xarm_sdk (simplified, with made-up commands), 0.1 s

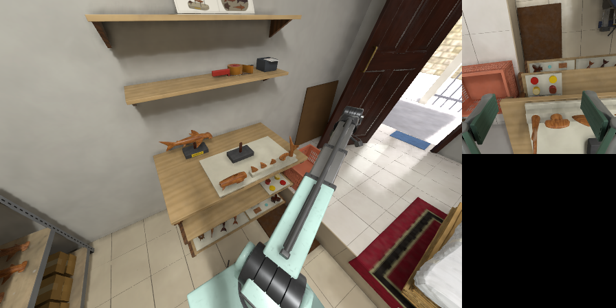R 325 -681 307, -3 -3 -100, 5 100 -3, 96. Base. Camera 28 130 877, 65 -36 -67, -48 -88 0
arm.set_servo_cartesian([325.1, -680.5, 306.7, -178.3, -1.8, 177.2])
arm.set_gripper_position(850)
base.move(0.0, 0.0, 0.0)

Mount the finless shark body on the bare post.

arm.set_servo_cartesian([334.3, -661.6, 299.7, -176.9, -2.5, 180.1])
arm.set_gripper_position(744)
